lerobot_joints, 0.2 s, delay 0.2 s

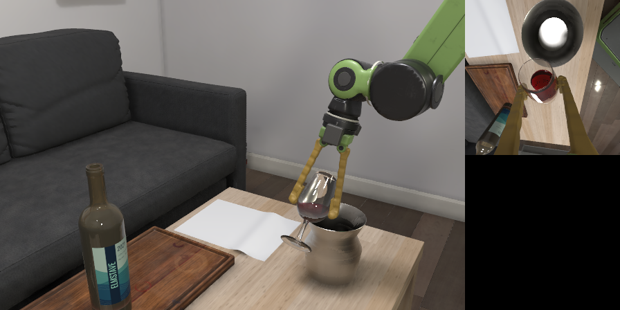R joints -37 23 151 13 82 74, 450 387 206, -4 27 -96, -62 -76 -18, 67. Torso joints 24. Camera -314 709 632, 91 -18 -37, -20 -98 0
{"j1.pos": -37.4, "j2.pos": 23.5, "j3.pos": 150.6, "j4.pos": 13.4, "j5.pos": 81.9, "j6.pos": 74.4, "grip.pos": 70, "t1.pos": 24.3}

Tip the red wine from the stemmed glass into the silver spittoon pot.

{"j1.pos": -34.2, "j2.pos": 24.1, "j3.pos": 152.2, "j4.pos": 20.0, "j5.pos": 84.6, "j6.pos": 73.0, "grip.pos": 59, "t1.pos": 24.3}
